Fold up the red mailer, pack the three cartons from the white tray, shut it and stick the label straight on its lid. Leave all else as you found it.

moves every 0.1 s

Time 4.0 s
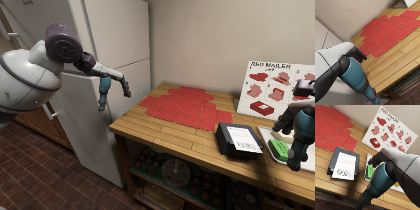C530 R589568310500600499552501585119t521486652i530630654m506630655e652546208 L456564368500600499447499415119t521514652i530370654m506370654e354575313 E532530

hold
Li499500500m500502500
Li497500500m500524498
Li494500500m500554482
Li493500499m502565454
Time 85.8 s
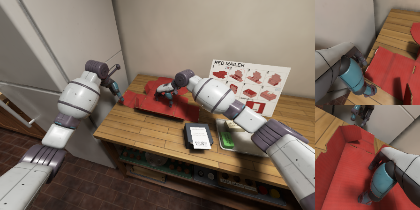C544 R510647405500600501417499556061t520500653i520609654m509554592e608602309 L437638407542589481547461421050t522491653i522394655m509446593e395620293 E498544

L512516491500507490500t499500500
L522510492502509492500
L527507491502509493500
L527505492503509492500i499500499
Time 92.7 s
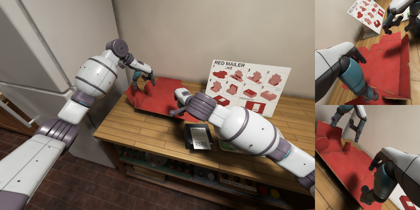C544 R529623370499594534490466593035t523520640i523596641m509554593e633611278 L484614406500600500405500470070t521505653i521383656m509446593e407603312 E498544

R509510476508519502500e492524482 L535536502500520500500
R510520480508518502500 L534539502500519500500
R510537488508514500500 L526545502500514500500
R510549497507511499500e495523474 L516552501500508500500
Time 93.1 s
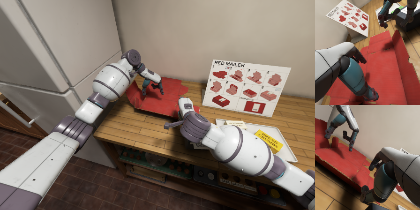C544 R533632364505590544511456589035t523520640i523596641m509554593e630621269 L496631407500600500400500493070t521505653i521383656m509446593e418605315 E498544

R507543501505506498500 L506551500500504500500
R503523501 L501544500
L499527500
hold
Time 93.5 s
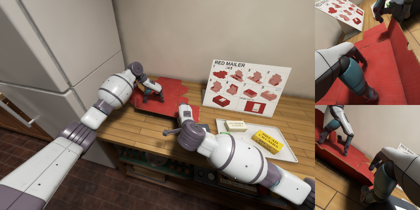C544 R535640364508588547514453587035t523520640i523596641m509554593e630625264 L497645407500600499400500495070t521505653i521383656m509446593e421610312 E498544

L500502500
Rt499500500
hold
hold
hold
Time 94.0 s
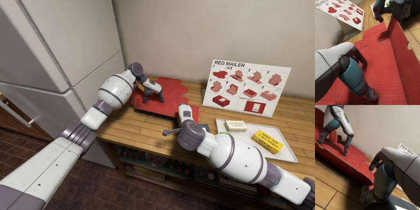C544 R535640364508588546514453587035t523520640i523596641m509554593e629625264 L497646407500600500400500495070t521505653i521383656m509446593e421610312 E498544

L501499499
L501498497
hold
hold
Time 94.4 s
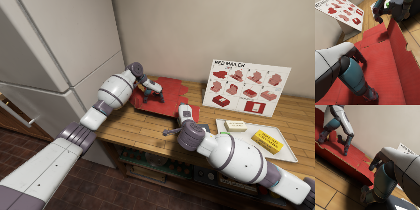C544 R535640364508588546514453587035t523520640i523596641m509554593e629625265 L497645406500600500400500495070t521505653i521383656m509446593e421611312 E498544

L500499500
hold
hold
L500501500
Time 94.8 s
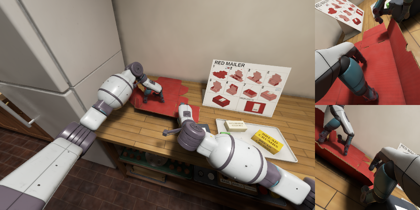C544 R535640364508588546514453587035t523520640i523596641m509554593e629625264 L497645406500600500400500495070t521505653i521383656m509446593e421611312 E498544

Rt501500500 L500504500
L500507500
L500508500
L500507500i500491497
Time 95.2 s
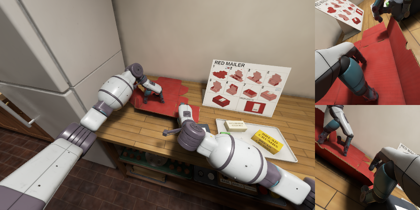C544 R535640364508588546514453587035t524520640i523596641m509554593e629625265 L497646406501600500400501495070t522505653i521383656m509446593e421611311 E498544

L500509500i500490497
Rt499500500 L500512500t500500501i500489496
Li500489496
Li500488495
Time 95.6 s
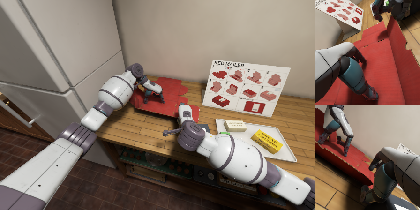C544 R535640364508588547514453587035t523520640i523596641m509554593e629625265 L497647407500600500400500495070t521504654i521382656m509446593e421611312 E498544

Rt499499500 Li500496498
Lt500497500i500499500m500500499
Lt500491501i500505501m500500496
L499513501t501484502i501511502
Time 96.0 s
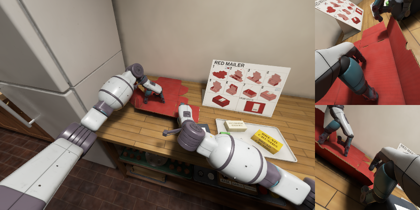C544 R535640364508588546514453587036t523519640i523596641m509554593e629625265 L497647406500600500400500495071t521505653i521380656m509445590e421611312 E498544

L499516501i501512502m500500496
L499517501t501485502m500500496
Rt499501499 L499518500t500486502i501510502m500500496
Lt500487502m500500496
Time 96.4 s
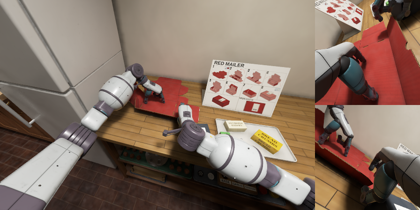C544 R535640364508588547514453587035t523519640i523596641m509554593e629625265 L497647407500600500400500495071t521505653i521381656m509445586e421611313 E498544

Li501509502m500500496
L499519501m500500496
Li501510502m500500496
Lt501485502i501511502m500499497
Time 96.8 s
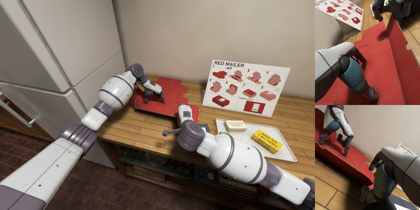C544 R535640364508588547514453587035t523520639i523596641m509554593e629625265 L497647407500600500400500495071t521505654i521381656m509445580e421611313 E498544

R501500507t500500501
R504498521
R507495535t500500501 L499520501
R506491542e495492521
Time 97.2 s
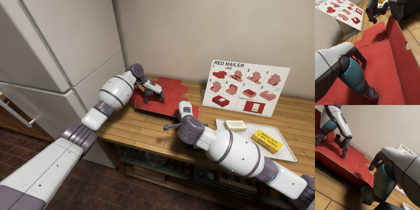C544 R536638373508588547514453587035t523519640i523596641m509554593e628624268 L497647407500600501400500495072t521505654i521381656m509444579e421611313 E498544

R501488542500500501500e492492525
R491488539e484496527
R481490535t500501499
R472494529500500500500
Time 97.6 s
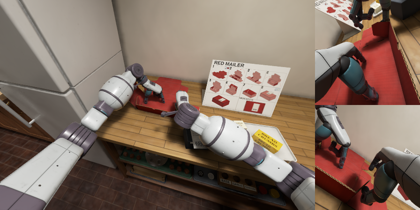C544 R532634386508588546514453587036t522519640i523596641m509554593e623623278 L497647407500600500400500495072t522505654i521381656m509444579e421611313 E498544

R467499523t501502499 L499520500
R464505514e467510520
R465508507e471509515
R477507502t503500500
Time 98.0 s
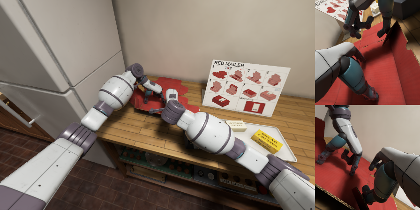C544 R519635390508588546514453587034t522521639i523596641m509554593e610626286 L497647407500600500400500495072t521505654i521381656m509444579e421611313 E498544

R496502502499499500500
R523494503497494500500
R542487504495488501500t501499500e552471487
R547481506492485501500t500499501e559459488
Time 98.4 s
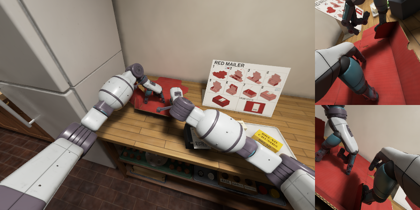C544 R528631390503590543505457590034t524521639i523596641m509554593e618622285 L497646407500600500400500495072t521505654i521381656m509444579e421611313 E498544

R541481508490484501500t499499501e552455493
R534485514489483500500
R531493521489483499500
R527505532490482499500
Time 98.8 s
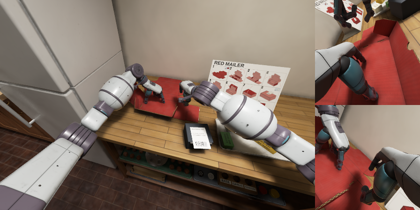C544 R540626395497595530484470594035t523520640i523596641m509554593e635606283 L497647407500600501400500495072t521505654i521381656m509444579e421611313 E498544

R524515540491482499500
R523523545492482499500
R522524546493482499500
R521527545493483499500
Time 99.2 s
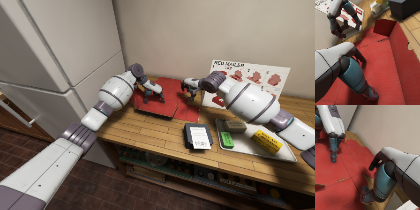C544 R549634410493598519460480589035t523520640i523596641m509554593e636597289 L497647407500600501400500495072t521505654i521381656m509444579e421611313 E498544

R518529540494485499500
R512533527496490500500
R505532514
R501522505500499500500
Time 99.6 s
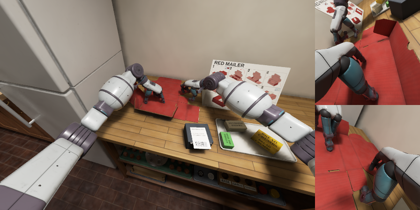C544 R553646418492599513450485585035t523520640i523596641m509554593e632596294 L497647407500600500400500495072t521505654i521381656m509444579e421611312 E498544

R501509503
hold
hold
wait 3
R500505504
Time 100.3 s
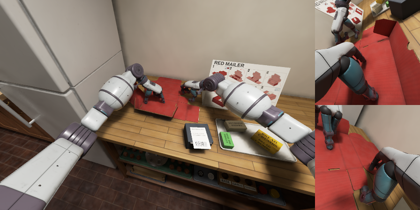C544 R553646419492599514450484585035t523520640i523596641m509554593e631597294 L497647407500600501400500495072t521505654i521381656m509444579e421611313 E498544

R500506505
hold
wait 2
R500504502
R499507502
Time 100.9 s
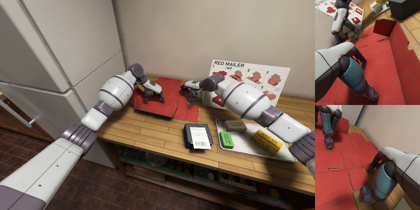C544 R553647419492599514450484585035t523520640i523596641m509554593e631597295 L497647407500600501400500495072t521505654i521381656m509444579e421611313 E498544

R498510501
R498510501
R500508502
R500506503
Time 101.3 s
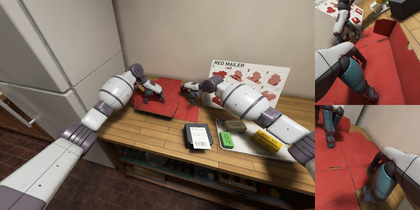C544 R552649419492599514450484585035t523520640i523596641m509554593e631598294 L497647407500600501400500495072t521505654i521381656m509444579e421611313 E498544

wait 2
L499521501
R497505504
R494506505
R492506506
